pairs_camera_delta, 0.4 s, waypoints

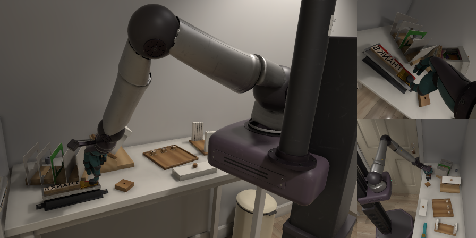R -288 187 908, -7 93 36, -61 -33 72, 29, tips 15 25 124, 23 69 125, 6 69 125, -10 40 66, -21 39 59. Base. Camera 533, 4 -96 -29

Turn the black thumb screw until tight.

position x=-3 y=+7 z=-1 rotation rx=+0.3 ry=-16.3 rz=-4.1 grip=+2 thumb thumb_x=+0 thumb_y=-2 thumb_z=+0 index index_x=+0 index_y=+1 index_z=+0 middle middle_x=+0 middle_y=+1 middle_z=+0 ring ring_x=+0 ring_y=+0 ring_z=+0 little little_x=+0 little_y=+0 little_z=+0 | base forward=+0 left=+0 turn_left=+0.0
